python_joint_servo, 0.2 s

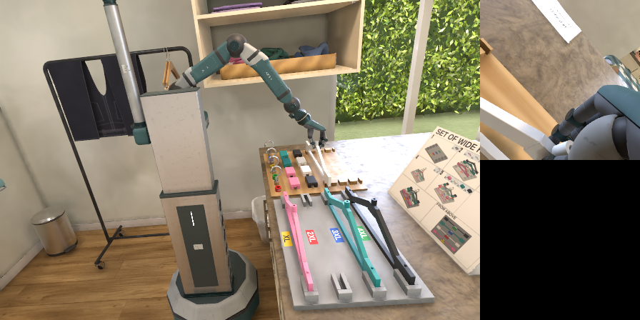R joints 97 52 94 -3 -9, -12 -629 125, -10 0 -100, 0 -100 0, 8, tips 15 35 125, 22 57 126, 4 58 126. Torso joints 852. Base. Camera -1222 -320 603, 92 5 -39, 1 -99 -10
arm.servo_j([1.700, 0.904, 1.642, -0.057, -0.158])
arm.gripper.move(0.008)
arm.move_thumb(0.015, 0.035, 0.125)
arm.move_index(0.022, 0.057, 0.126)
arm.move_middle(0.004, 0.058, 0.126)
torso.move(0.852)
base.move(0.000, 0.000, 0.000)

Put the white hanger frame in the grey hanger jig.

arm.servo_j([1.700, 0.831, 1.672, -0.014, -0.158])
arm.gripper.move(0.000)
arm.move_thumb(0.016, 0.045, 0.122)
arm.move_index(0.021, 0.051, 0.124)
arm.move_middle(0.004, 0.055, 0.125)
